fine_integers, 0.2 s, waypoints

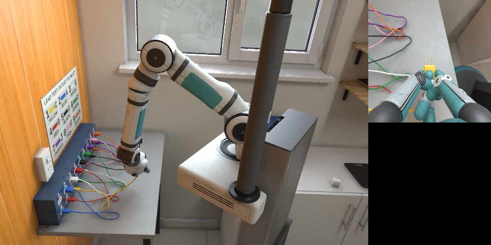R 490 63 107, 33 -55 -77, -80 27 -53, 17, tips 0 24 107, -23 9 82, 12 12 145, 4 -7 129, -16 -8 145. Base. Camera -285 824 944, 51 -71 -48, -80 -60 5
49043,6255,10714,15643,-24904,10573,1673,0,2366,10736,-2251,918,8153,1240,1182,14533,392,-732,12881,-1551,-760,14509,0,0,0

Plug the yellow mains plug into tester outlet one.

49813,8974,13351,18339,-24204,10753,1491,0,2834,10020,-1953,691,9357,-426,-149,13235,889,-1164,12189,297,375,13229,-6,-8,0
